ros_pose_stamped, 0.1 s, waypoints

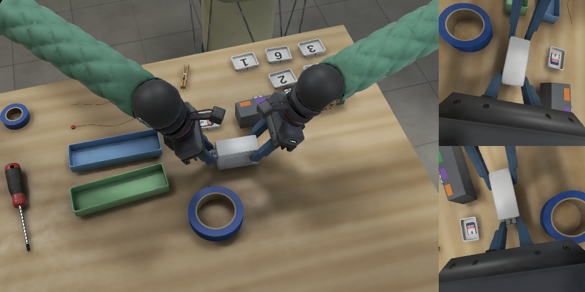R 748 -258 867, 0 42 -91, 100 -1 0, 23. L 747 -160 861, 0 -57 -82, -100 0 0, 40. Camera 1322 -334 1779, -54 9 -84, 19 98 -1
right_pose: {position: {x: 0.7481, y: -0.2580, z: 0.8673}, orientation: {x: -0.692, y: -0.688, z: -0.154, w: 0.152}}
right_gripper: {position: 0.0228}
left_pose: {position: {x: 0.7473, y: -0.1597, z: 0.8611}, orientation: {x: 0.673, y: -0.676, z: 0.212, w: 0.212}}
left_gripper: {position: 0.0398}

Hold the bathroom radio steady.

right_pose: {position: {x: 0.7481, y: -0.2543, z: 0.8666}, orientation: {x: -0.695, y: -0.685, z: -0.156, w: 0.152}}
right_gripper: {position: 0.0000}
left_pose: {position: {x: 0.7468, y: -0.1603, z: 0.8615}, orientation: {x: 0.674, y: -0.675, z: 0.214, w: 0.211}}
left_gripper: {position: 0.0297}
